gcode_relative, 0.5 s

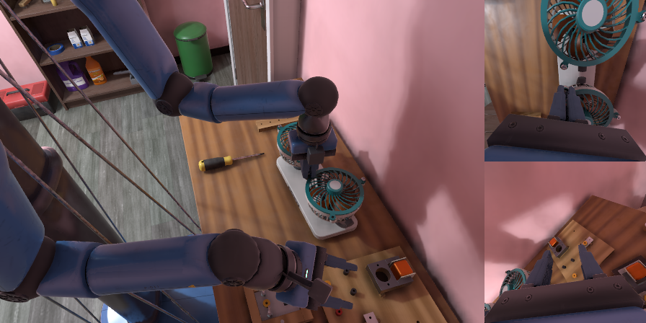R 468 -257 186, 79 -8 -60, -35 -86 -36, 51. L 478 30 143, 0 1 -100, 100 -1 0, 8. Base. Camera 319 -440 768, 1 64 -76, 99 -11 -8

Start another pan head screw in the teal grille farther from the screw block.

T2 G91 G1 X-0.7 Y0.7 Z-0.2 A-0.3 B0.0 C-45.5 S19.7
